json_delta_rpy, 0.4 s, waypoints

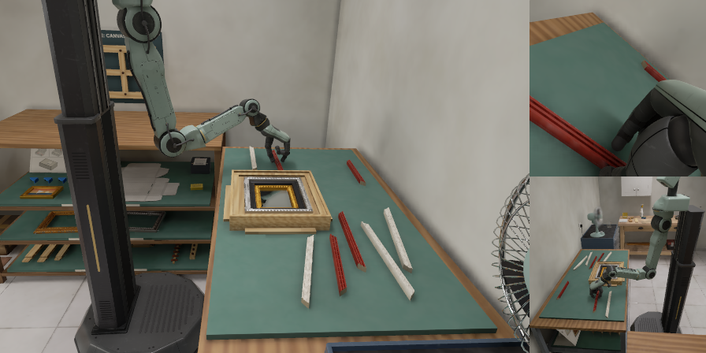R 574 189 42, 3 0 -100, 100 4 3, 11, tips 20 35 149, 20 78 150, 8 52 89, -13 49 80. Base. Camera 345 -1307 614, 11 91 -40, 99 -10 4

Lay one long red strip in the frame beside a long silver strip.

{"arm": {"position": {"x": 0.2, "y": -0.2, "z": -3.8}, "rotation": {"roll": 0.0, "pitch": -0.1, "yaw": -0.1}, "thumb": {"thumb_x": -0.6, "thumb_y": 0.9, "thumb_z": 0.0}, "index": {"index_x": -0.1, "index_y": -1.1, "index_z": 0.0}, "middle": {"middle_x": -0.1, "middle_y": 0.1, "middle_z": 0.2}, "ring": {"ring_x": 0.0, "ring_y": 0.1, "ring_z": -0.2}}, "base": {"forward": 0.1, "left": 0.0, "turn_left": 0.0}}
